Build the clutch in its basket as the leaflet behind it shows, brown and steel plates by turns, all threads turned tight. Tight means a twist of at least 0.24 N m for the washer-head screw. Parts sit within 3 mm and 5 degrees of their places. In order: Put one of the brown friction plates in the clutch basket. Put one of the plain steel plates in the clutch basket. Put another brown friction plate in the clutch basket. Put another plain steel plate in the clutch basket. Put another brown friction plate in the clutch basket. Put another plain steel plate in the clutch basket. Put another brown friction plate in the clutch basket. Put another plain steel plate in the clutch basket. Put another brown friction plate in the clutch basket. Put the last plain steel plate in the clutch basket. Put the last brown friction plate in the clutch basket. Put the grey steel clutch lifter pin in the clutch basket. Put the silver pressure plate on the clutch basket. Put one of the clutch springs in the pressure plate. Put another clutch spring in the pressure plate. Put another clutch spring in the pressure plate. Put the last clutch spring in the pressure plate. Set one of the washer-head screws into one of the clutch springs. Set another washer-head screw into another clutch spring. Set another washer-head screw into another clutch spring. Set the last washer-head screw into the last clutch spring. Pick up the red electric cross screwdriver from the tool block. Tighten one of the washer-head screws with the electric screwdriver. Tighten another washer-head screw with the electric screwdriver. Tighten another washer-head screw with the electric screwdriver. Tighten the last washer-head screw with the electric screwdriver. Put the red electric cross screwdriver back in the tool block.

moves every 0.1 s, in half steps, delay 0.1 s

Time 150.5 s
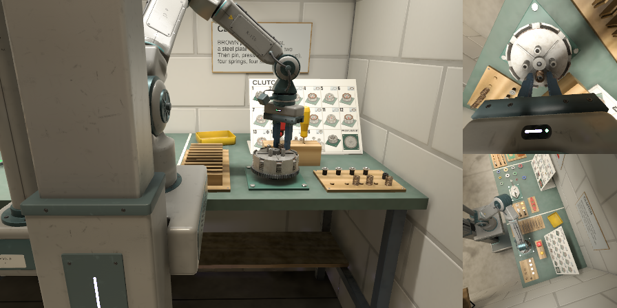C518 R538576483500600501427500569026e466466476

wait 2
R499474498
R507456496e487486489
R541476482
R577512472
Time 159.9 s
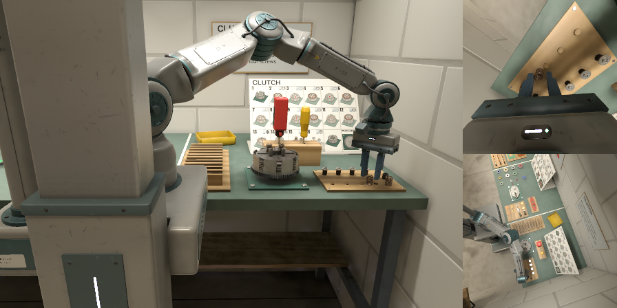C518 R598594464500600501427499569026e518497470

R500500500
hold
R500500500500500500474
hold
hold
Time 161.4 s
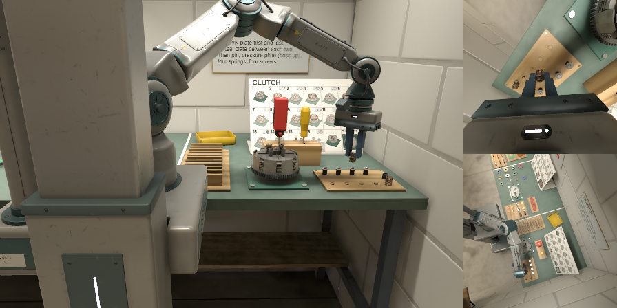C518 R581575467501600501427500569017e500479473

R405468516
R402472515
R400476515e415454499
R401482517e414460497
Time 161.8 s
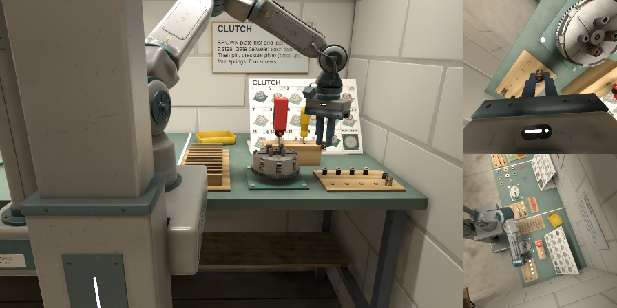C518 R560569470501600500427500569017e482467473

R401488517e419462492
R409498515e428468489
R420506512e441476490
R454506507e467488493
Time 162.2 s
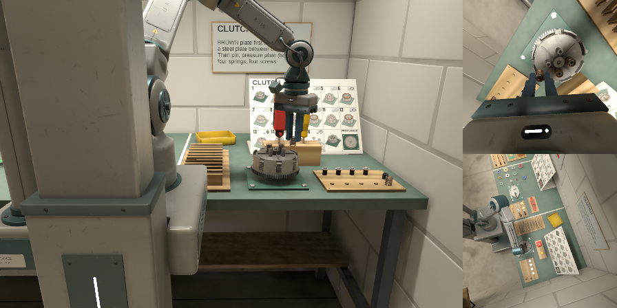C518 R540568473501600500427500569017e466460471

R484502502e489496497
hold
hold
R501506502
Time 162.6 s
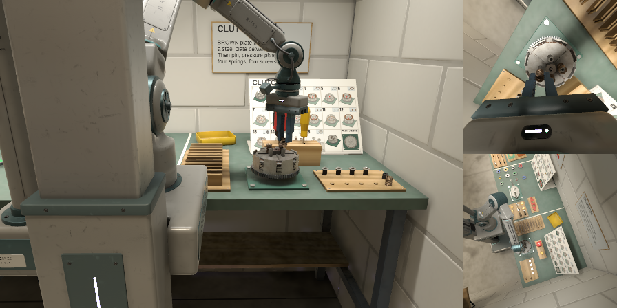C518 R538568474500600500427500569017e464460471

R501512502
R501520502
R500526500
R500530500
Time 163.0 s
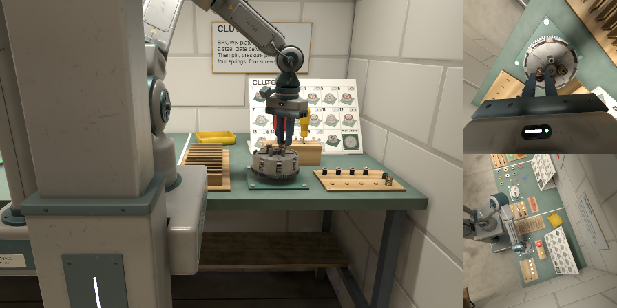C518 R538572474500600500427500569017e466462472

R500528500
R500516500
hold
hold
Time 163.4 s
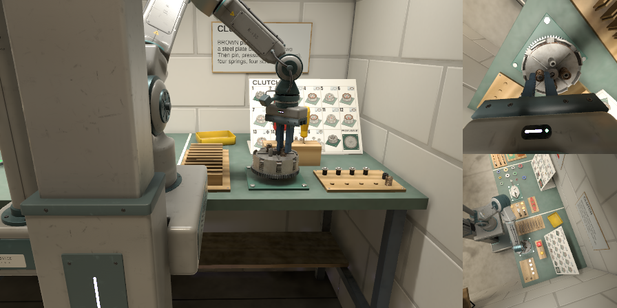C518 R538576474500600500427500569017e468463473

R500502500500500500510
R500500500500500500509
hold
hold
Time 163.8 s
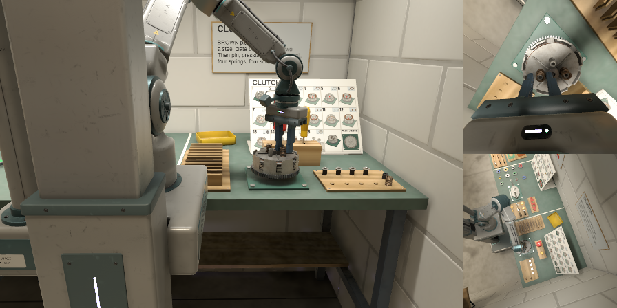C518 R538576474500600500427500569026e468463473

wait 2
R500476500
R506456498e486486487
R540472493e519504501
R578504489e563530516
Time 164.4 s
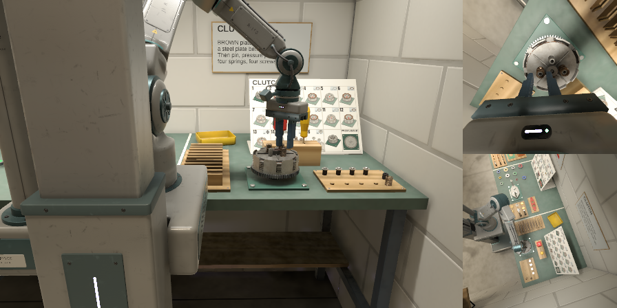C518 R539570474500600500427500569026e468462472

R600522486e584542518
R600522485e585546514
R595520484e583548508
R598522485e582550502
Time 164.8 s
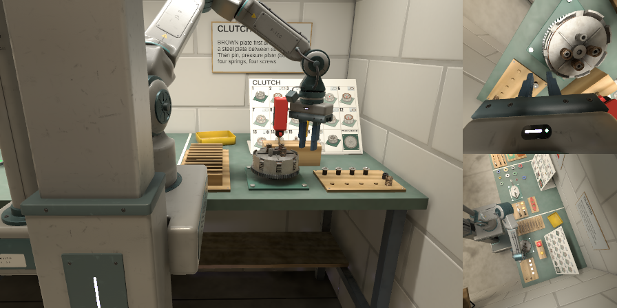C518 R560574471500600500427500569026e486472476

R598522485e580550496
R596522486e579552492
R596520486e579554486
R598520485e578558480
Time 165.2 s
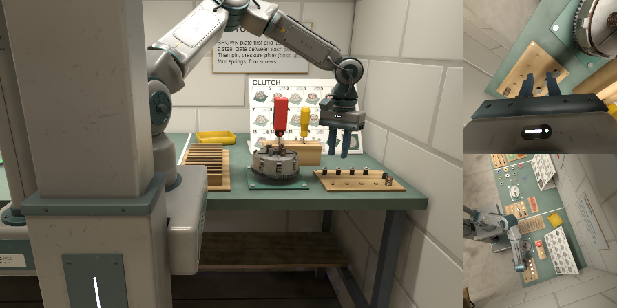C518 R581579467499600500427500569026e503483474

R598520485499500498500
R598522485
R598522485
R589520485
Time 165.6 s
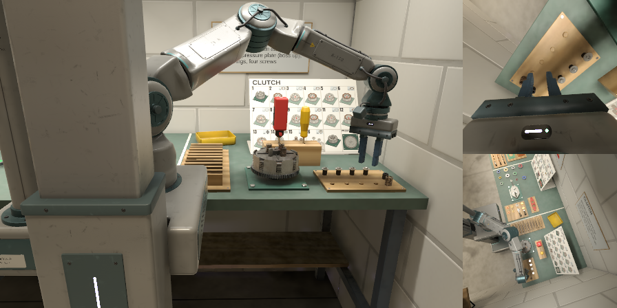C518 R602584464499600500427500569026e520497467

R556512491
hold
hold
hold
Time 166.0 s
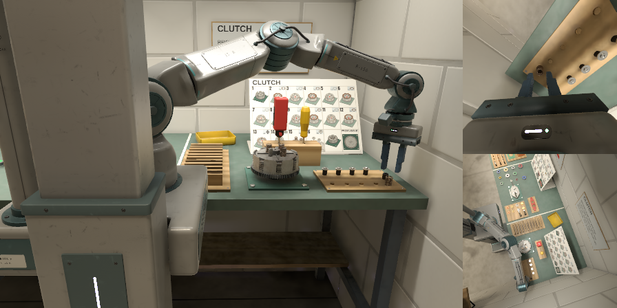C518 R611586463500600500427500569026e526502463

R502514501
R502528501
R500536500
R500532500
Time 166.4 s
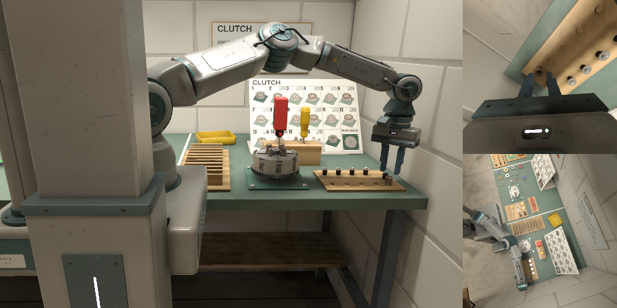C518 R612590463500600500427500569026e527505463

R500518500
R500506500
hold
hold
R500500500500498500474
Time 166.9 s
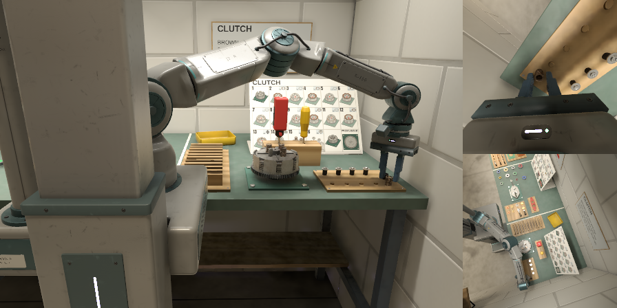C518 R612594463500600500427500569026e527506463

hold
hold
hold
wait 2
R500460500e494484502
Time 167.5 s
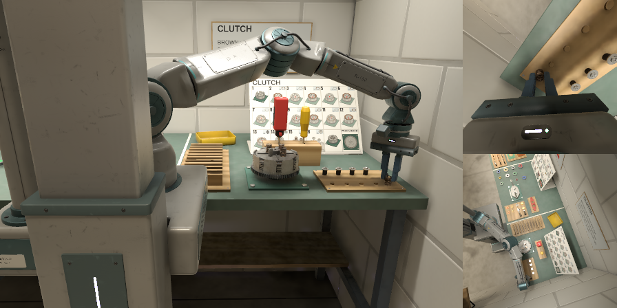C518 R612594463500600500427500568017e527506463

R492424500e481460505
R457426504e456438523
R422456510
R404470514
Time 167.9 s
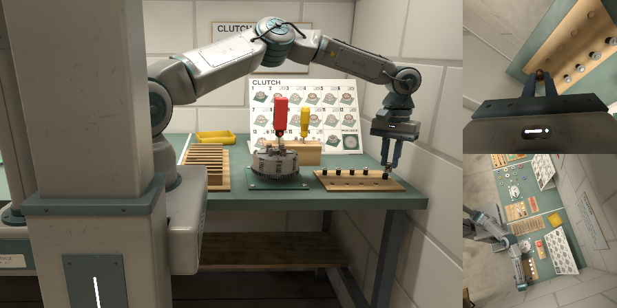C518 R606581463500600501427500568017e519494467

R400472514
R401474511e419438529
R401474511e419442523
R402472513e417442515
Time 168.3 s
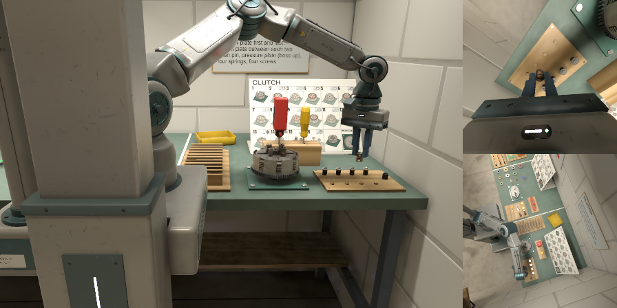C518 R585575466501600500427500568017e501480473

R402472513e417444507
R402474513501502502500e418448502
R402474513e416450497
R402474513e416450490
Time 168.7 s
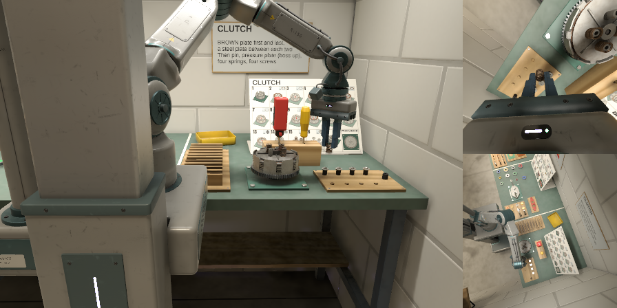C518 R564569469500600500427500569017e483468473

R401476511e417454484
R402484513e418460481
R402494513e422466480
R408508513e433476483
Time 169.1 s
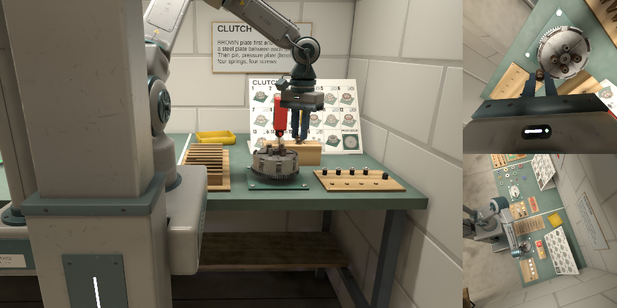C518 R540565472501600500427500569017e465459469

R420518510e447484488
R452516507e471494494
Re491498498
hold
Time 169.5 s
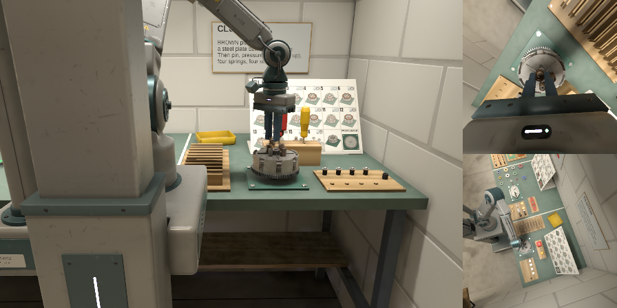C518 R529568473501600500427501569017e457457468

hold
R500506500
R501514502
R502522501
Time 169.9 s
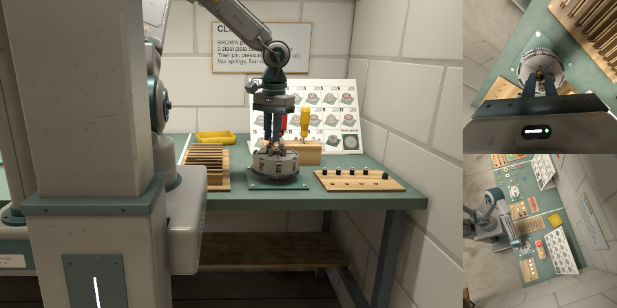C518 R529568473500600500427500569017e458457468

R500526500
R500528500
R500528500
hold
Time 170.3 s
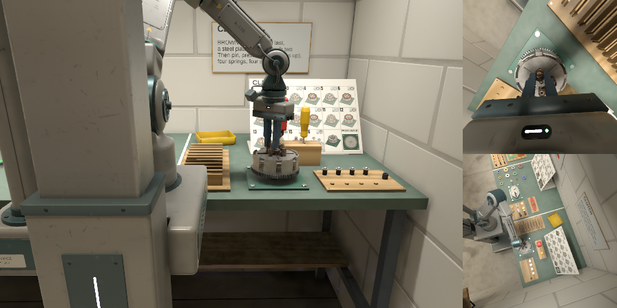C518 R529574474500600500427500569017e461459471

R502506499
hold
hold
R500502500500500500510
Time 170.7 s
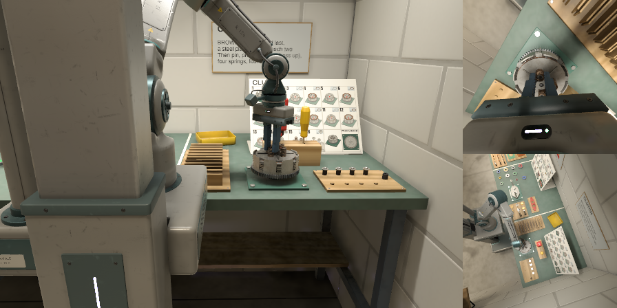C518 R529575474500600500427500569017e461460471

R500502500500500500509
hold
hold
hold
hold
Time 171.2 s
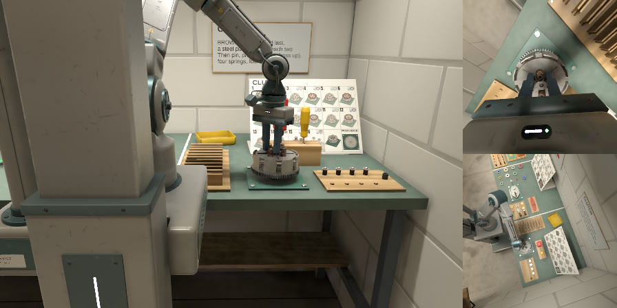C518 R529576473500600500427500569026e461460471

R500474500e488492493
R506452500500500500503e484486486
R537460506e510500499
R572484513e545522519
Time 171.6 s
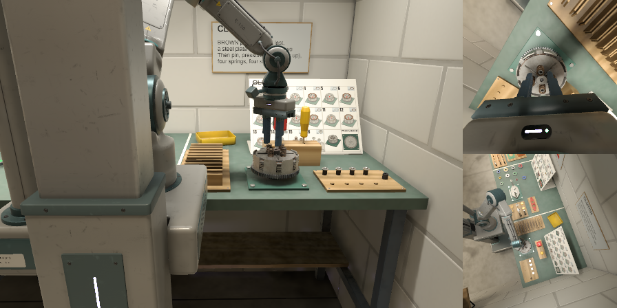C518 R532569474500600500427500569029e460458470

R590502516e564538528
R590512516e568544529
R585524516e570548528
R581536515e572550526
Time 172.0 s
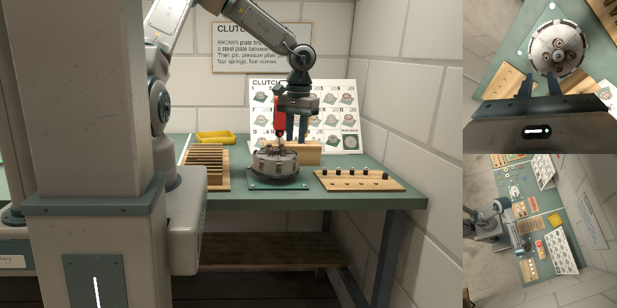C518 R551571478500600500427500569029e475468476

R577546514e569554522
R572552513
R568558512
R561556512499498498500
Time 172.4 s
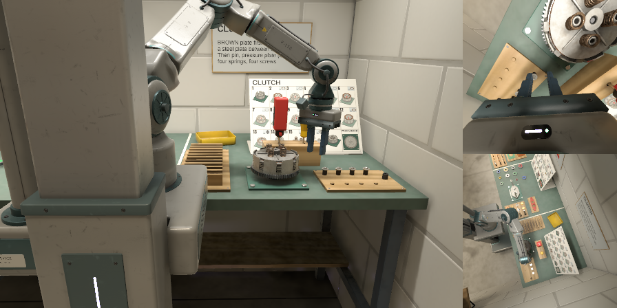C518 R567583480499600500427499569029e490480480

R538536508
hold
R500500500
hold
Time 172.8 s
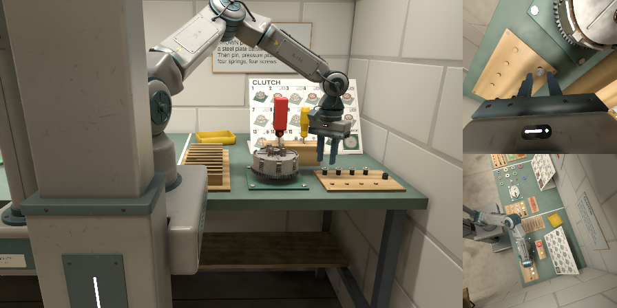C518 R572587481500600500427500568029e494485481

R500502500
R500512500
R500524500
R502532501
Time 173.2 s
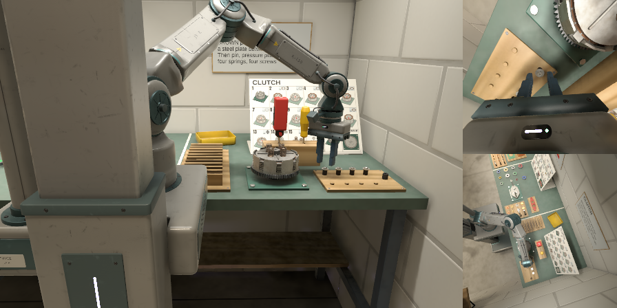C518 R572590481500600500427500568029e495486481

R501532502
R500520500
Re499508504
hold
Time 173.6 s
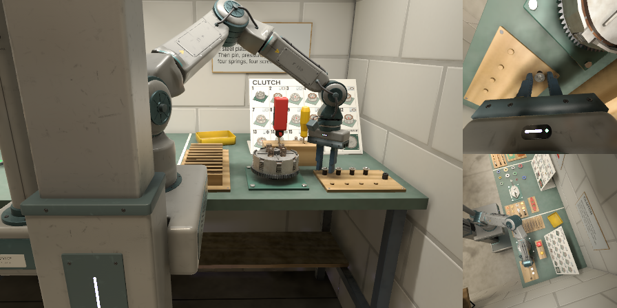C518 R572594481500600500427500568029e496489482

hold
R498500501500502500471
hold
hold
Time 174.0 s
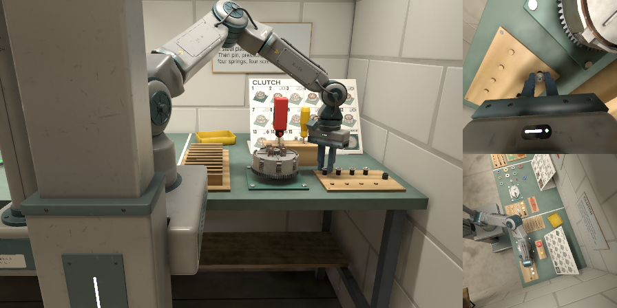C518 R572594482500600500427500569019e496489482

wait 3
R500464500
R496432499
R465424500
R436438501e436442493
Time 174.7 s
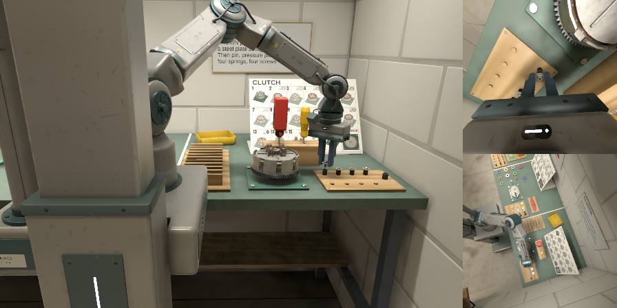C518 R571585481500600500427500569019e491481480

R420444504e425442492
R419444502501500502500e424444488
R419444502
R419450502
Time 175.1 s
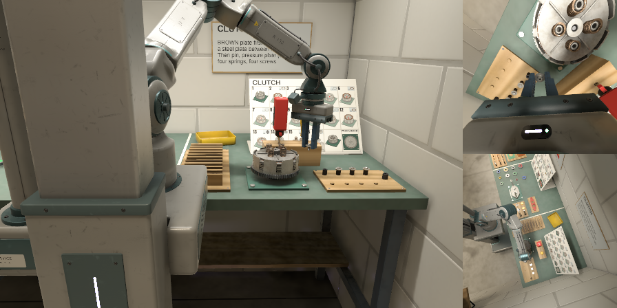C518 R554573482500600500427500569019e475469477

R420478504
R428506504
R457512504
R486504502
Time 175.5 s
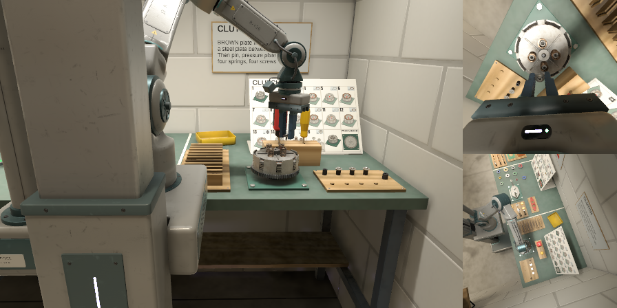C518 R538569483500600500427500569019e464462474

hold
hold
R500506500e498508507
R499512498
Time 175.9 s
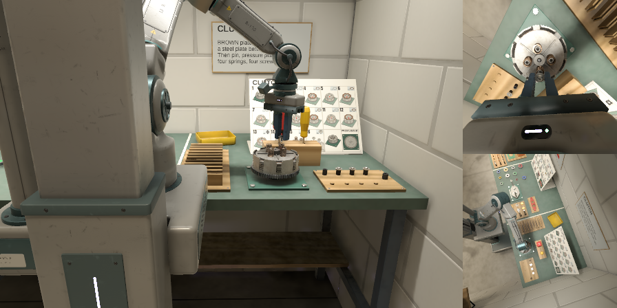C518 R538569483500600500427500569019e464463474

R500514500498500501500
R500514500
R500516500
R500514500
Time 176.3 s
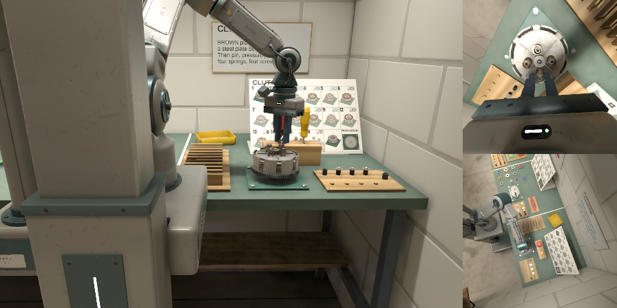C518 R538573483500600499427500569019e464465476

R500508500
hold
hold
hold
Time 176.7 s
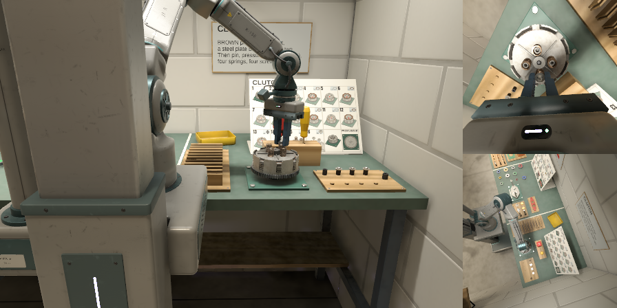C518 R538574483500600500427500569019e465465476

R499502498500500500510
R499502498500500500508
R500502500
hold
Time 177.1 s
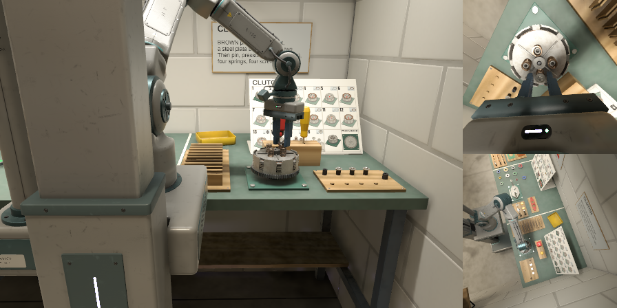C518 R538574483500600500427500569027e465465476

hold
hold
R500476500
R506458498500500500503
R537474498
